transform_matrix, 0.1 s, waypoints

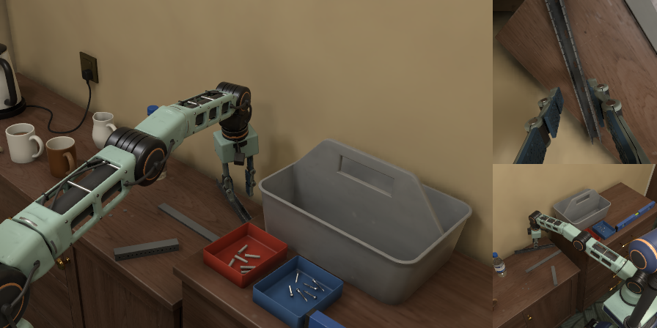R 767 178 73, 17 4 -98, -90 42 -14, 38. Camera -204 -720 922, 64 58 -50, 69 -73 4
matrix: -0.405 -0.897 0.174 0.767 -0.908 0.417 0.038 0.178 -0.107 -0.142 -0.984 0.073; gripper: 0.038

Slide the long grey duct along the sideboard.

matrix: -0.399 -0.900 0.174 0.767 -0.911 0.411 0.038 0.179 -0.106 -0.143 -0.984 0.063
